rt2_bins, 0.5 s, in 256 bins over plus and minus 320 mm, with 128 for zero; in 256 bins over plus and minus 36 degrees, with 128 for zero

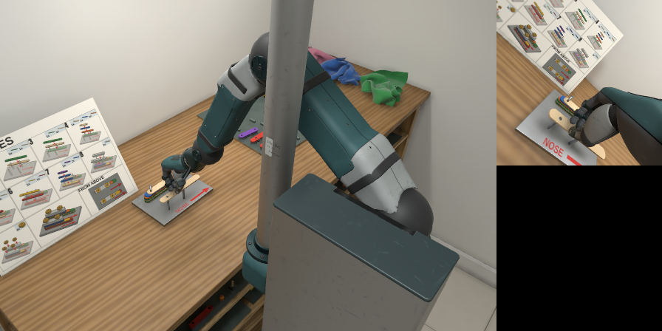R 57 599 74, 0 7 -100, 2 100 7, 4, tips 15 37 123, 23 55 125, 6 58 126. Base. Camera -509 -145 924, 59 50 -64, 66 -75 3

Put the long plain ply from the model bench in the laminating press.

0 128 128 124 128 128 128 255 128 128 128 128 128 128 128 128 128 128 128 128
